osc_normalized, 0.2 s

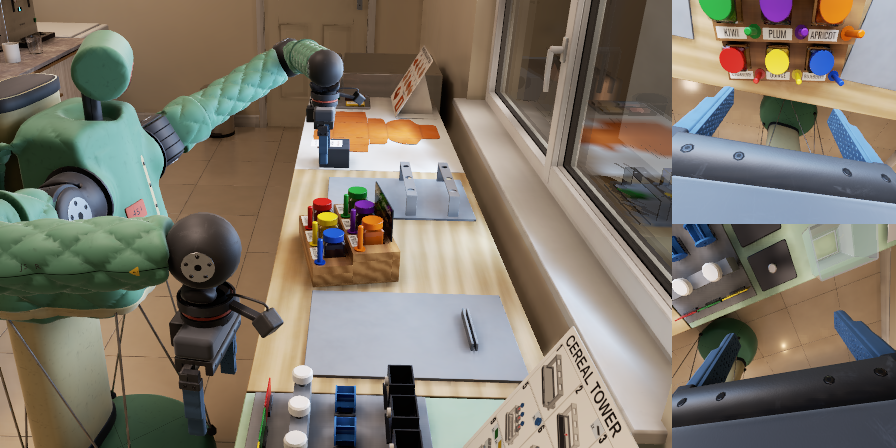R 564 -686 292, 0 0 -100, 0 -100 0, 110. L 537 237 306, 1 1 -100, 13 -99 -1, 110. Base. Camera 825 -1337 860, -14 89 -43, 99 17 2

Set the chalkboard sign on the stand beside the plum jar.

[0.000, 0.000, 0.000, 0.000, 0.000, 0.000, -1.00, -0.175, -0.060, 0.033, -0.013, 0.003, 0.225, -1.00, 0.000, 0.000, 0.000]
